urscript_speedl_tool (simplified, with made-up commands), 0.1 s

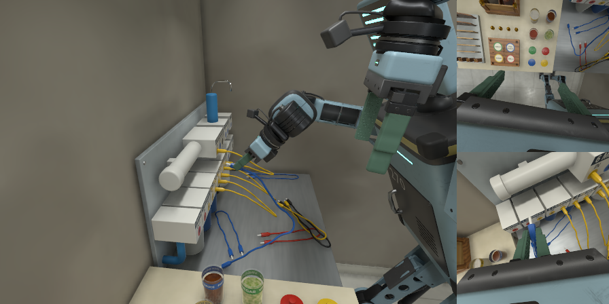R 23 320 682, -64 71 27, 38 -1 92, 13. L 193 131 332, -13 99 4, 32 0 95, 110. Base. Camera 693, -1 38 93, 100 3 0

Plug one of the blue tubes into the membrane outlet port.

right: speedl(in_tool([0.205, -0.010, -0.167, 0.29, 0.15, -0.30]), a=5)
right: rq_move(255)
left: speedl(in_tool([0.000, 0.000, 0.000, 0.00, 0.00, 0.00]), a=5)
left: rq_move(0)
set_base([0.000, 0.000, 0.00])
